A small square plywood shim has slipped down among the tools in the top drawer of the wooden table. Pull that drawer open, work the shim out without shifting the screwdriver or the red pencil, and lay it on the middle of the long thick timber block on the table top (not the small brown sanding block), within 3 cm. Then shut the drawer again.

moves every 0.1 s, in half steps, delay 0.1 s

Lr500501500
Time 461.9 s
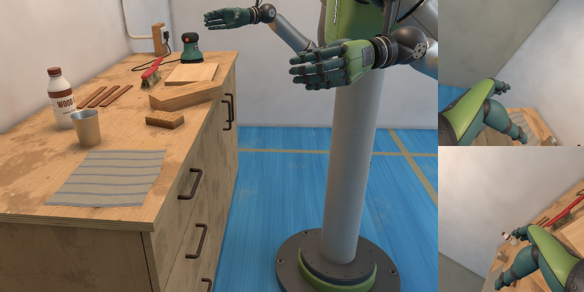C527 R501539580457503410410497543096t515488623i521606624m504606625r487607622l472604602e608594633 L538542417406516529530509595096t515512623i521394624m504394625r487393622l472396602e660572461

L495506503497500499500t500494501i500506501m500506500r500506500l500504502
L487514506493502500500t500489501i500511501m500512500r500512500l500509504
L476528511487506502500t500488501i500512501m500512500r500512500
L462546515479508501500t500487500i500512500m500512500r500512500
L452562522472510501500t500488500i500511500m500512500r500512500l501505503
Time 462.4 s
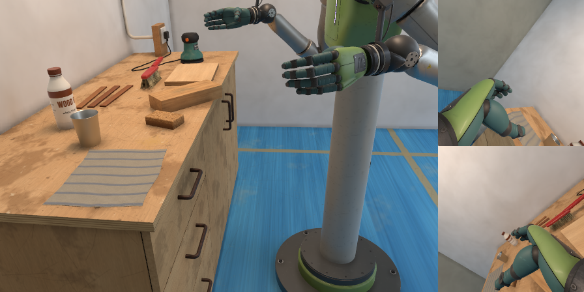C527 R501539580457503410410497543096t515488623i521606624m504606625r487607622l472604602e608594633 L534547419406518530533516593078t515500624i521407626m504406625r488406622l472404606e659572461

L442572528468512502500t500488500i500511500m500512500r500512500l501510503
L441578531466512503500t500488500i500511500m500512500r500512500l500515502
L443580533464512504500t500494500i500507500m500507500r500506500l500511501
L448580534464512504500t500492499m500502499r500505500l500507500
L453580533466514503500t500501500i500503500m500502500l500502500
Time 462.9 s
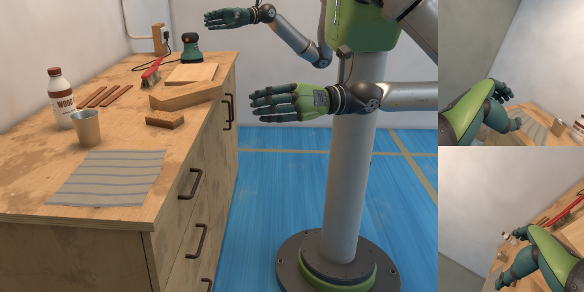C527 R501539580457503410410497543096t515488623i521606624m504606625r487607622l472604602e608594633 L519568427409525533542544579046t515484624i521423626m504423625r488422622l472420609e654572452

L457578533466514503500t500497500i500504500m500504500r500503500l500504500
L459578532464514504500t500492499i500506499m500503500r500502500
L460578531466516506500t501478496i500512498m500506499l500502500
L465576530467518505500t500498500i500501500m500501500
L468574528467518505500t500507502i500496501
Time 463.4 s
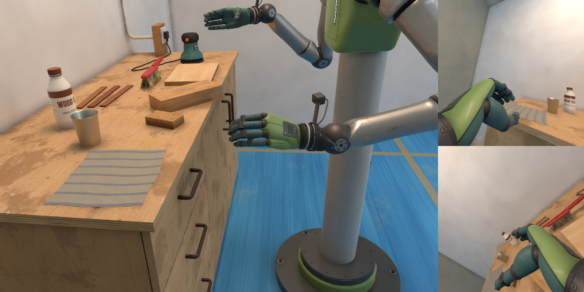C527 R501539580457503410410497543096t515488623i521606624m504606625r487607622l472604602e608594633 L507589436413533536548569554023t516469622i521433624m504428625r488426622l472424609e642571437

L471572526470518505500t499511502
L475572524470520505500
L475570524467520505500t500502500
L476568523467520505500
L478568521469520504500
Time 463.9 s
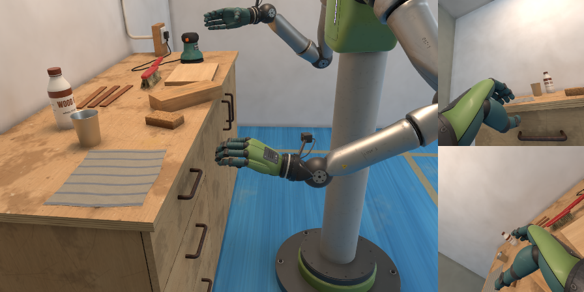C527 R501539580457503410410497543096t515488623i521606624m504606625r487607622l472604602e608594633 L499611444418541541551584518038t515480624i521427626m504427625r488426622l472424609e622573428

L482562519472520504500
L485552517476518504500
L489540512482514502500
L493528507487508502500
L496514505493504500500
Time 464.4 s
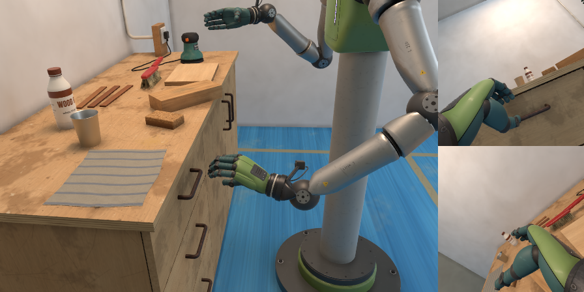C527 R501539580457503410410497543096t515488623i521606624m504606625r487607622l472604602e608594633 L496624448423547544549587495038t515480625i521427626m504427625r488426622l472424609e611575427

L498506504497502499500
hold
hold
Lt500499500i500502500r500501500l500501500
L492504503t500494500i500506500m500505500r500505500l500505500
L484510508r500505500l500505500
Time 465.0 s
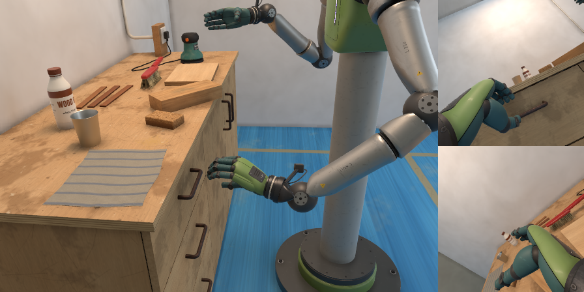C527 R501539580457503410410497543096t515488623i521606624m504606625r487607622l472604602e608594633 L495625449424548543549587492038t515480625i521427626m504427625r488426622l472424609e610575428

L472518516t500495500m500505500r500505500l500505500
L462526522t500497499i500503499m500501500
L458526523t501491498i500505499m500502500
L459526522t500499500i501500500m500501500
L464522519t500502500i500498500
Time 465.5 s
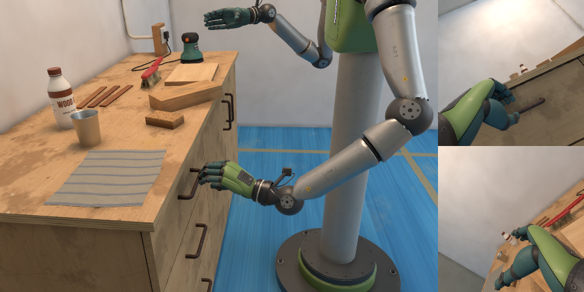C527 R501539580457503410410497543096t515488623i521606624m504606625r487607622l472604602e608594633 L487630453424547544549587492022t515471624i521435625m504432625r488432622l472430609e601580433

L469520518t499504501
L474516515
L475514514t500499500i500502500m500502500r500503500l500503500
L480512510t500495500i500503500m500504500r500505500l500505500
L487508506i500503500m500505500r500505500l500505500
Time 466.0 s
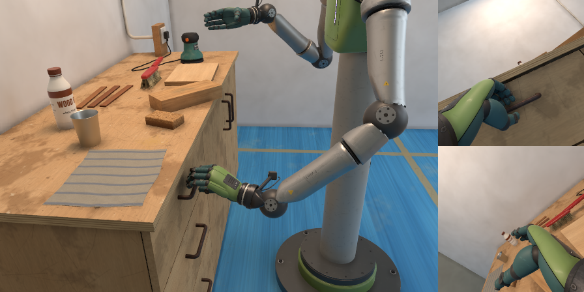C527 R501539580457503410410497543096t515488623i521606624m504606625r487607622l472604602e608594633 L479636458424547544549587492024t515473624i521434625m504433625r488433622l472431609e592584438

L491506504t500496500i500504500m500505500r500505500l500505500
L493506504t500496500m500505500r500505500l500505500
Lt500496500i500504500m500505500r500505500l500505500
L500500500t500496500i500504500m500505500r500505500l501505500
L502498499t500496500i500504500m500505500r500505500l501505500
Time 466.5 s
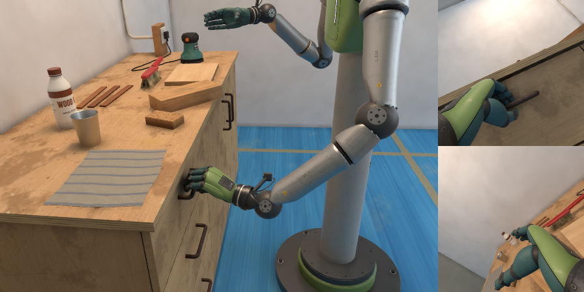C527 R501539580457503410410497543096t515488623i521606624m504606625r487607622l472604602e608594633 L477637459424548544549587492009t515465624i521440625m504442625r488442622l472440609e589585440

L502498499t500496500i500504500m500505500r500505500l500505500
L503498498t500496500i500504500m500505500r500505500l500504500
Lt500496500i500504500l500502500
Lt500499500i500501500m500500499r500503500
L503498498t501487495i499506497m500502498l501502499
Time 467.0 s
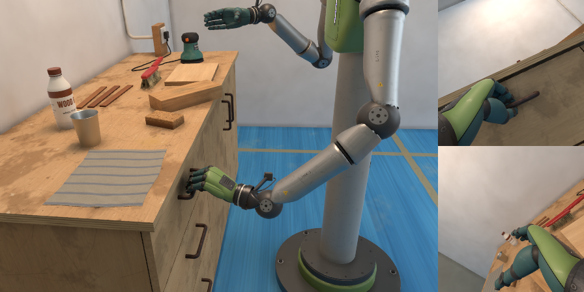C527 R501539580457503410410497543096t515488623i521606624m504606625r487607622l472604602e608594634 L477637459424548544549587492000t515462625i521444626m504449625r488450622l472445610e589585440

L508498497t503475488i499512494m500505497
L514500496t504468483i499517492m500508496l501503499
L532498494t504470484
L551496490t504472485i499518492m501506497
L573496488t504471485i498517493
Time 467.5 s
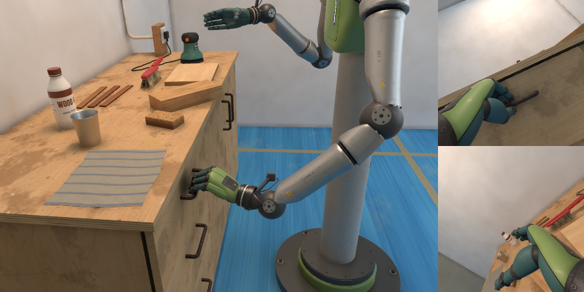C527 R501540580457503410410497543096t515488623i521606624m504606625r487607622l472604602e608594634 L480637459424548544550586492000t515457623i522444625m503451623r488450622l472444610e591585439

L588496485
L602496484
L612496482
L617496481
L617496481
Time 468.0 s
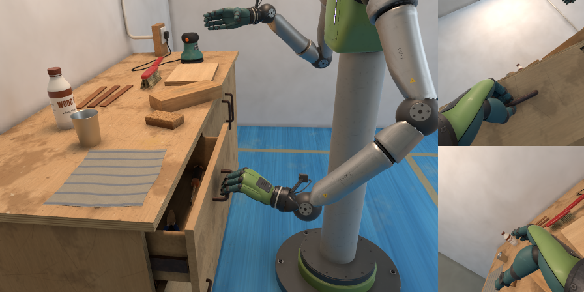C527 R501540580457503410410497543096t515488623i521606624m504606625r487607622l472604602e608594634 L506637454424548543550586491000t515457623i519444625m504451624r488450622l471444610e614580433

L617496481
L617496481
L617496481
L618496483
L618496483t505473486i501518492
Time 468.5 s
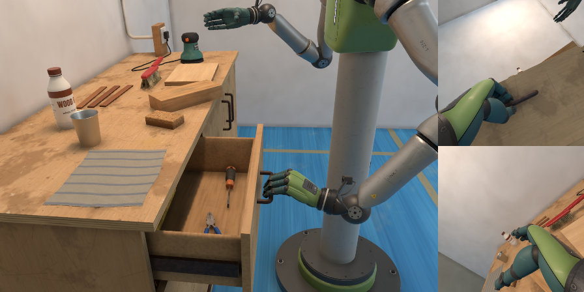C527 R501540580457503410410497543096t515488623i521606624m504606625r487607622l472604602e608594634 L532637450424548543550586491000t514457623i519444625m504451624r488450622l471444610e629573431

L618498483503500501500
L616498484
L610498485
L597498487
L580498491
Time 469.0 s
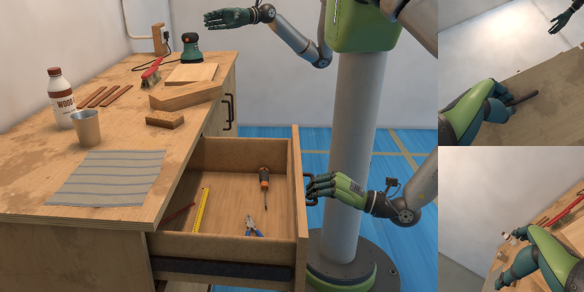C527 R501540580457503410410497543096t515488623i521606624m504606625r487607622l472604602e608594634 L559637445424548543550586492000t515456623i521444625m504451624r488450622l471444610e643564431

L559498495
L541498497t503479490i499514495m500505498r500501500l502503499
L524498501t501493497i500505498m500502499l501501500
L513498501t500501500i500499500m500499500r500499500l500499500
L508498502t500501500m500498500r500498500l500499500
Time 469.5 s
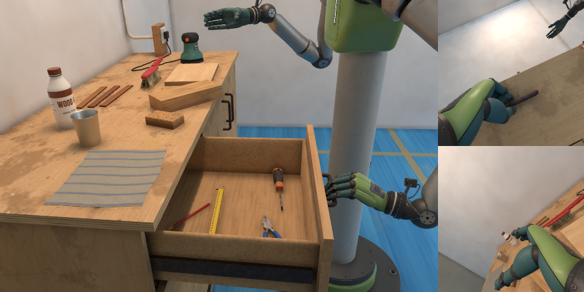C527 R501540580457503410410497543096t515488623i521606624m504606625r487607622l472604602e608594634 L568637444424548543550586492000t515457623i521443626m504451624r487451622l471443610e647561432

L507498503t500501500i500499500m500498500r500497500l500498500
L504498502t500502499i500499499m500498499r500497500l500498500
Lt501505500i500496499m500493500r500493500l501495499
Lt501514501i500489500m500485501r500488500l501491499
Li500488499m500485500l501493499
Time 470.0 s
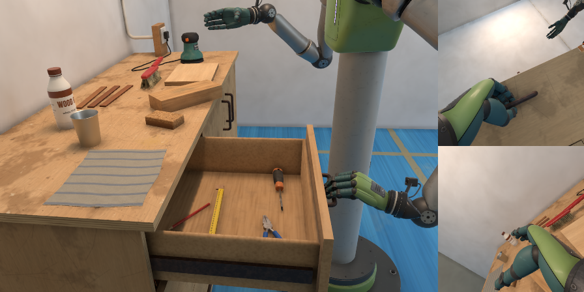C527 R501539580457503410410497543096t515488623i521606624m504606625r487607622l472604602e608594633 L569637444424548543550586492007t515463623i521438625m504443624r487444622l471438610e647561432

Lt500508501i500495500m501492500r500492499l501494500
Li500502500r500495500
L502500499t500505500i500499501m500496501r500492500l501494500
L506496498t500507500i500495500m500494500r500491500l500492500
L512490500
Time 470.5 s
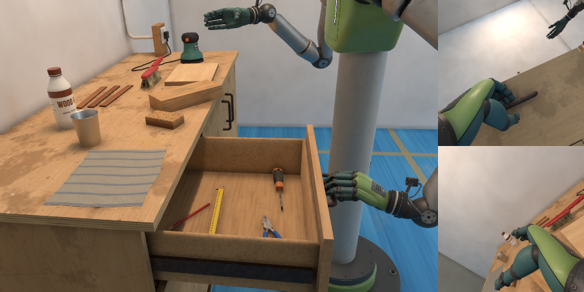C527 R501539580457503410410497543096t515488623i521606624m504606625r487607622l472604602e608594633 L570636444424548543550586492033t515477624i521429625m504429625r487429622l473427609e648561432

L514478503503504501500m500497500
L511464510507506503500
L503448519510510505500
L491432530513514506500
L476420540515518505500
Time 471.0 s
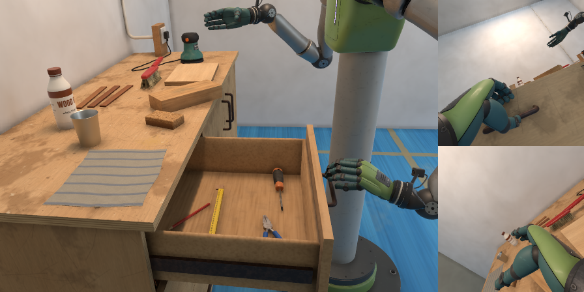C527 R501539580457503410410497543096t515488623i521606624m504606625r487607622l472604602e608594633 L571627448425543550547588494039t515480624i521426625m504426625r487425622l472423609e650555429

L464416547515520505500
L456420550515520505500
L450430552511518502500
L440442554505516497500
L428460554499512491500
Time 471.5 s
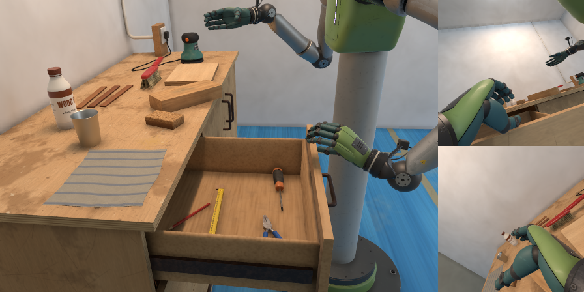C527 R501539580457503410410497543096t515488623i521606624m504606625r487607622l472604602e608594633 L560606461434535567544590496039t515480624i521426625m504426625r487425622l472423609e647545421

L419482555493510486500
L414502551486504483500
L411522546479500478500
L411536544472496475500
L411546539468490473500
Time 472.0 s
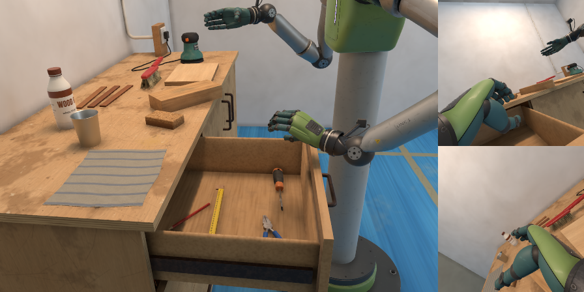C527 R501539580457503410410497543096t515488623i521606624m504606625r487607622l472604602e608594633 L538606475446553566558580484039t515480624i521426625m504426625r487425622l472423609e635546415

L412552534467486471500
L415556531464482471500
L416558529461478470500
L419556526461476470500
L425552525464476474500
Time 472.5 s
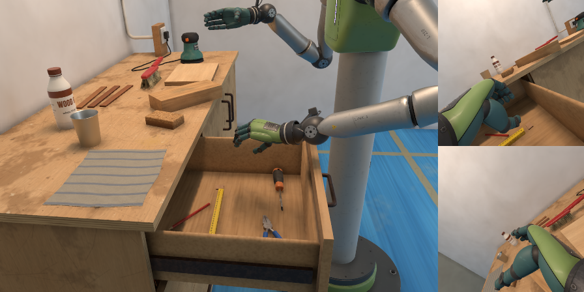C527 R501539580457503410410497543096t515488623i521606624m504606625r487607622l472604602e608594633 L513623484459585533582550473039t515480624i521426625m504426625r487425622l472423609e622567422

L438544522466476477500
L452534517474480481500
L467522512481486486500
L482514505487490492500
L492506503
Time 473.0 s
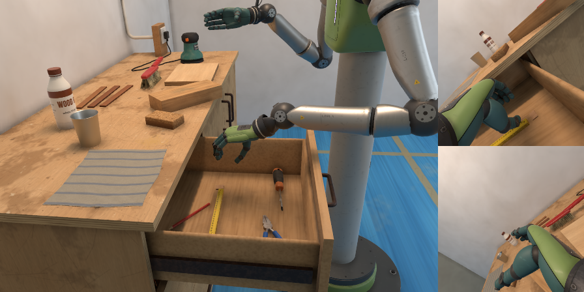C527 R501539580457503410410497543096t515488623i521606624m504606625r487607622l472604602e608594633 L502631487470595509592532477039t515480624i521426625m504426625r487425622l472423609e614582437

hold
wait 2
Lt500503500i500497501m500502499
Lt500511501i498487502m500515490r500510496l501504499
Lt500522501i496480501m501525474r501526482l504520493
Lt500525499i495475498m502526460r502533461l506534476
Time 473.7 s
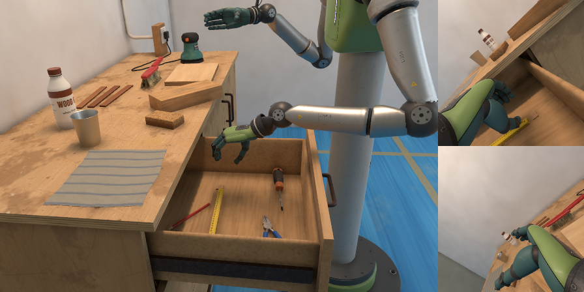C527 R501539580457503410410497543096t515488623i521606624m504606625r487607622l472604602e608594634 L502632488470595507593531478043t515484625i521421626m504431622r487428621l472424609e613584439

Lt500521498i496482497m502514463r502521456l505531457
Lm501505481r501508469l502516463
Lm500502493
Lm500500496
Lr501500498l501500498
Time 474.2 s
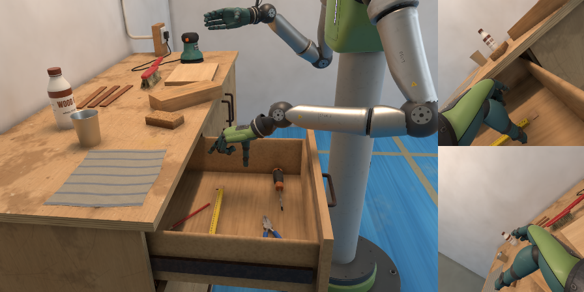C527 R501539580457503410410497543096t515488623i521606624m504606625r487607622l472604602e608594634 L502632488470595507593531478071t515512623i515395624m506457578r490461570l478462564e613584439

Lr501500498l501500498
Lt500492501i500508501r500499497l500499497
L500504500499500498500t500486501i500514501
L498508501498502497500t500486500i500515497
L494514502498502494500t500489495i500513490
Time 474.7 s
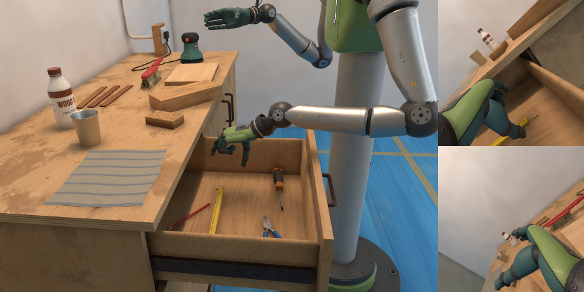C527 R501539580457503410410497543096t515488623i521606624m504606625r487607622l472604602e608594634 L502632488471595507593530477055t515501624i515407625m506457574r490460567l478461560e613584439

L491518501497502492500t500489488i501513483
L491522504495502489500t501489484i501511487
L491526504494502487500t501491487i500503493
L489526505495502489500i500503498
L488526503495502489500t500496498
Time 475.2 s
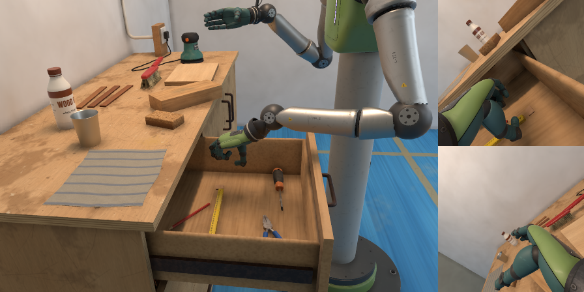C527 R501539580457503410410497543096t515488623i521606624m504606625r487607622l472604602e608594633 L500638488480598504594520474029t516484607i516423608m506457574r490460567l478461560e607585439

L489528505494502487500t500498500i501504500r500500499
L489528505494502487500t499500500i500501500
L491526504497502488500t500500499
L491526504497502488500t500499500
L489526505495504489500
